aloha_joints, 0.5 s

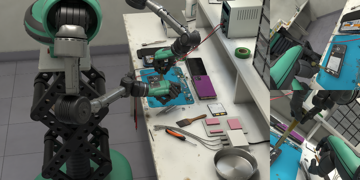R joints -7 32 -49 108 112 50 -86, 398 -94 815, 62 1 -79, 79 2 62, 16, tips 17 25 106, 17 68 107, 6 44 74, -10 41 66, -21 39 60. L joints 69 2 -90 65 90 -115 -151, 366 5 890, -8 2 -100, 79 -61 -8, 5, tips 15 -38 124, 24 -57 125, 6 -58 124, -10 -43 56, -22 -42 51. Torso joints 340. Base. Camera 75 -1509 1888, 9 81 -58, 99 -12 -1
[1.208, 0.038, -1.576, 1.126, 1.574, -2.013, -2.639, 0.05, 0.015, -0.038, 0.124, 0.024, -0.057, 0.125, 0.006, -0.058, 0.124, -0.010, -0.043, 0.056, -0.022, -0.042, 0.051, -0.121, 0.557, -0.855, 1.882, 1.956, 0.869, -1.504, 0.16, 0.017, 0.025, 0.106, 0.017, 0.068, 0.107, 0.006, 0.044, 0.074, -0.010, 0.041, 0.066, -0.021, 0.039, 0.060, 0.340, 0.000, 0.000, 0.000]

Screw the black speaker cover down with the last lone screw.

[1.228, 0.169, -1.567, 1.172, 1.815, -1.811, -2.207, 0.00, 0.016, -0.048, 0.121, 0.023, -0.052, 0.123, 0.006, -0.055, 0.123, -0.010, -0.043, 0.056, -0.021, -0.042, 0.051, -0.121, 0.557, -0.855, 1.884, 1.957, 0.870, -1.507, 0.16, 0.017, 0.025, 0.107, 0.017, 0.068, 0.108, 0.006, 0.044, 0.074, -0.010, 0.041, 0.066, -0.021, 0.039, 0.060, 0.340, 0.000, 0.000, 0.000]
